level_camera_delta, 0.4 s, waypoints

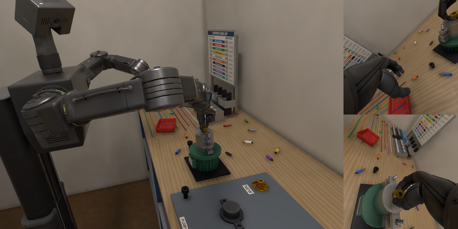R 94 414 855, -1 100 -2, 39 3 92, 20, tips 14 24 104, 20 56 105, 5 57 105, -8 33 49, -18 33 44. L -74 364 1100, 0 100 0, -98 0 -22, 38, tips 12 -14 104, 20 -65 106, 6 -65 106, -9 -34 55, -18 -33 50. Base. Camera 604, -3 37 93, 100 9 0

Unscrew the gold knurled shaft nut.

R501498500503394500485t499511496i499495499m500494498r500501499l500502499 L500500500500500500501t500500500i500499500r500500499l499500499 B500500500
